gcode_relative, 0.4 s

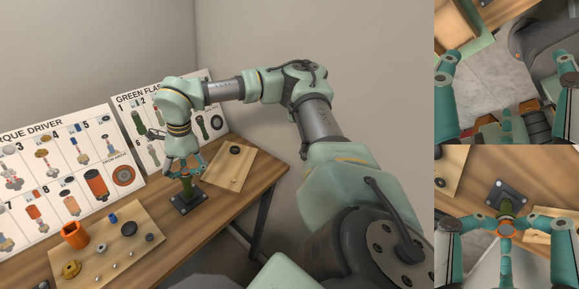R 453 -287 130, 0 0 -100, 2 -100 0, 27, tips 0 -22 132, 18 10 132, -19 10 132. L 248 192 366, 0 0 -100, 0 -100 0, 142, tips 0 82 147, 71 -41 147, -71 -41 147. Base. Head -44 39. Camera 87 -60 575, 56 -54 -63, -70 -72 0

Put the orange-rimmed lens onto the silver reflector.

T1 G91 G1 X0.7 Y0.3 Z0.1 A0.0 B0.0 C-1.1 S35.6
T1 M100 (thumb) 0.0 -8.4 1.4
T1 M100 (index) 6.4 4.0 1.1
T1 M100 (middle) -6.4 3.2 1.2
